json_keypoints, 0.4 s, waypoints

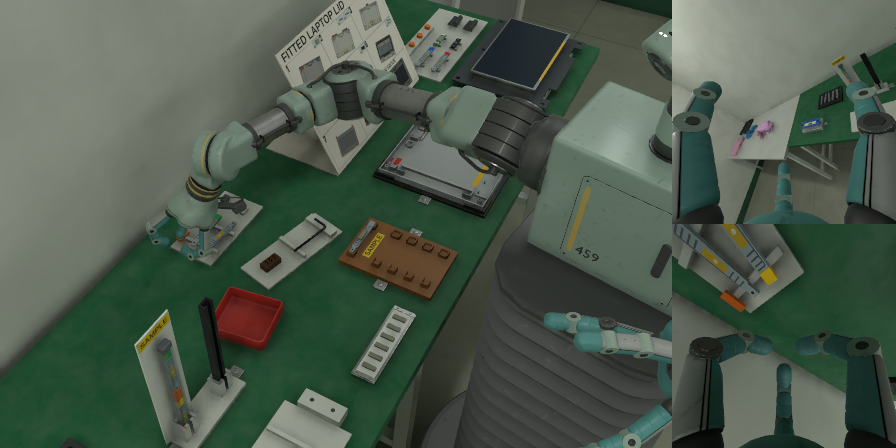R 326 -718 821, 31 -30 -90, 85 52 12, 30, tips 0 -23 133, 20 12 132, -20 12 132. L 430 53 1255, 61 -79 -11, -78 -56 -28, 142, tips 0 82 147, 71 -41 147, -71 -41 147. Base. Camera 894 127 1881, -54 -44 -72, -63 78 0
{"right": {"points": [288.9, -681.5, 928.9, 304.9, -730.8, 817.8, 347.1, -705.0, 823.6], "thumb": [0.0, -22.6, 132.6], "index": [19.9, 11.6, 132.4], "middle": [-19.9, 11.6, 132.4]}, "left": {"points": [357.4, 147.5, 1267.6, 367.3, 7.5, 1232.2, 493.4, 98.9, 1277.1], "thumb": [0.0, 82.0, 146.6], "index": [71.1, -41.0, 146.5], "middle": [-71.1, -41.0, 146.5]}, "base": [0.0, 0.0, 0.000]}

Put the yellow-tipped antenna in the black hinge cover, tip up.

{"right": {"points": [229.4, -693.7, 906.7, 210.3, -735.7, 793.3, 251.9, -709.4, 787.3], "thumb": [0.0, -22.5, 132.6], "index": [20.0, 11.6, 132.4], "middle": [-20.0, 11.7, 132.4]}, "left": {"points": [357.3, 147.7, 1267.5, 367.3, 7.6, 1232.2, 493.4, 99.1, 1277.1]}, "base": [0.0, -0.2, 0.000]}
